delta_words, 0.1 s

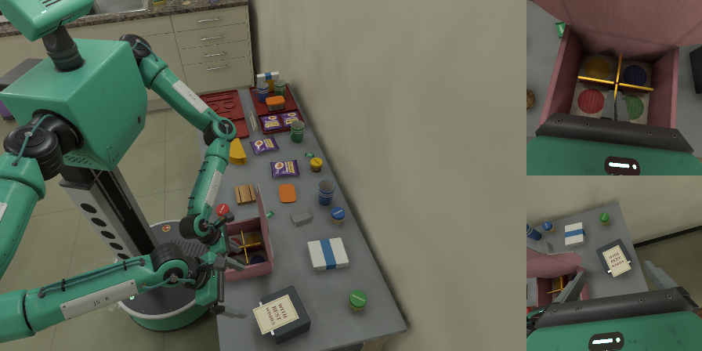R -97 782 345, 64 76 5, 9 -1 -100, 110. L -142 998 589, 53 84 12, 20 1 -98, 2. Base. Camera 1045, -4 73 68, 100 5 0

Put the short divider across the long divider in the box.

R right 0 L left 1 down 6 tipaway 0 close 2 B500500500
